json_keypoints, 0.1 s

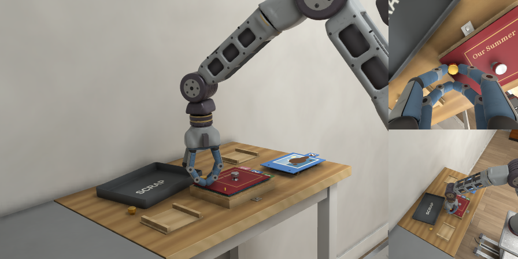R 817 168 56, 0 0 -100, -54 -84 0, 15, tips 19 -16 146, 18 16 146, -18 5 143, -18 -7 143. Base. Camera -68 998 492, 72 -65 -24, -68 -73 -6
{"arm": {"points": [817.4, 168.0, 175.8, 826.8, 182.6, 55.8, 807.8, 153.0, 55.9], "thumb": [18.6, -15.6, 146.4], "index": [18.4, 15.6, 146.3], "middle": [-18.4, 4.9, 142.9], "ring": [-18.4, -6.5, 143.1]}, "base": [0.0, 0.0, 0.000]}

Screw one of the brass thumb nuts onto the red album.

{"arm": {"points": [822.6, 173.3, 175.8, 830.8, 178.9, 55.7, 813.7, 167.9, 55.8], "thumb": [18.6, -8.0, 143.9], "index": [18.4, 5.1, 142.3], "middle": [-18.4, -0.1, 140.9], "ring": [-18.4, -1.5, 141.1]}, "base": [-0.2, 0.0, 0.000]}
